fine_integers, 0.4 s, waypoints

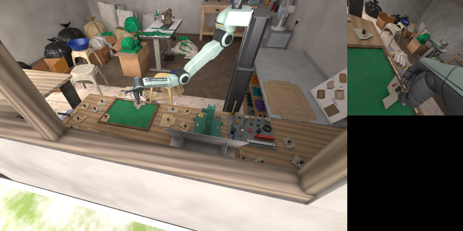R 677 355 67, 0 0 -100, 56 -83 0, 25, tips 19 34 149, 31 78 149, 8 77 149, -13 48 79. Base. Camera 124 1271 886, 19 -69 -70, -97 -24 -2
67695,35545,6673,30062,9115,57,2487,1926,3375,14860,3078,7802,14950,815,7743,14939,-1333,4804,7899,0,0,0

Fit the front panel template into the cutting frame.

56256,40371,7738,27558,15144,0,2540,1937,3340,14862,3062,7787,14950,813,7733,14937,-1334,4821,7947,-12,0,-1
